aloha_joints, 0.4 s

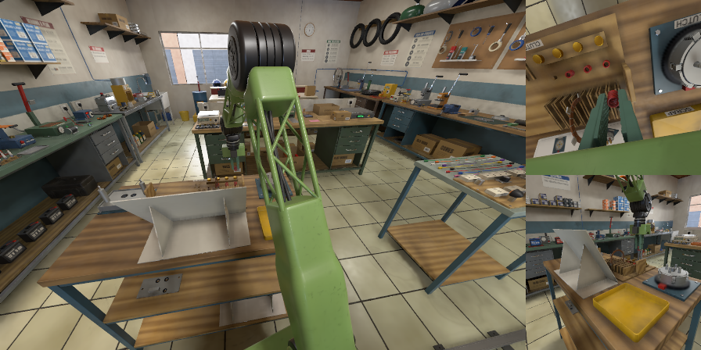R joints 0 31 98 0 52 13, 839 -7 140, 0 -1 -100, -22 -97 1, 17. Torso joints 540. Base. Head -22 32. Camera 23 161 623, 78 -31 -54, -37 -93 0
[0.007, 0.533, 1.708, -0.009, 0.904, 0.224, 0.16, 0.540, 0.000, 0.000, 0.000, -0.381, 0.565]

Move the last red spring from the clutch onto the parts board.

[-0.100, 0.598, 1.617, -0.003, 0.929, 0.327, 0.09, 0.540, 0.000, 0.000, 0.000, -0.381, 0.565]
